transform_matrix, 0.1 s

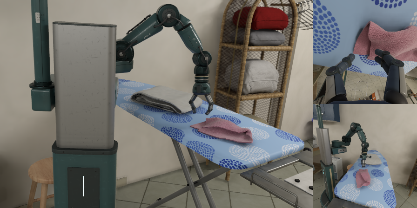R 127 -463 971, -14 -6 -99, -49 -86 12, 43, tips 0 -29 122, 10 28 123, -10 28 124. Camera -1167 -163 1385, 95 -8 -29, -6 -100 6
matrix: 0.858 -0.495 -0.136 0.127 -0.506 -0.861 -0.058 -0.463 -0.089 0.118 -0.989 0.971; gripper: 0.043; thumb: 0.000 -0.029 0.122; index: 0.010 0.028 0.123; middle: -0.010 0.028 0.124

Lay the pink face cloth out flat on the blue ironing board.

matrix: 0.688 -0.717 -0.112 0.119 -0.724 -0.688 -0.044 -0.469 -0.046 0.112 -0.993 0.968; middle: -0.010 0.029 0.123
